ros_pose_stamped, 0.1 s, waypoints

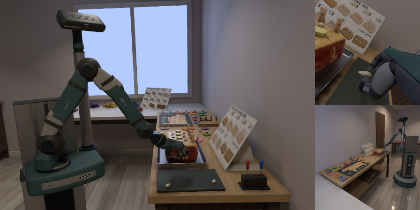R 221 541 91, -8 31 -95, 54 81 22, 3, tips 18 33 106, 18 59 108, 7 44 67. Base. Camera 1061 -60 559, -85 49 -19, 51 86 -3
pose: {position: {x: 0.2210, y: 0.5411, z: 0.0914}, orientation: {x: -0.270, y: -0.949, z: -0.141, w: 0.084}}
gripper: {position: 0.0031}
thumb: {thumb_x: 0.0180, thumb_y: 0.0334, thumb_z: 0.1059}
index: {index_x: 0.0182, index_y: 0.0589, index_z: 0.1076}
middle: {middle_x: 0.0067, middle_y: 0.0440, middle_z: 0.0672}
base: {forward: 0.0000, left: 0.0000, turn_left: 0.000}

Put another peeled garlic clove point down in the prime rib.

pose: {position: {x: 0.1983, y: 0.5539, z: 0.1273}, orientation: {x: -0.143, y: -0.978, z: -0.149, w: -0.013}}
gripper: {position: 0.0000}
thumb: {thumb_x: 0.0179, thumb_y: 0.0353, thumb_z: 0.1050}
index: {index_x: 0.0185, index_y: 0.0562, index_z: 0.1065}
middle: {middle_x: 0.0067, middle_y: 0.0438, middle_z: 0.0666}
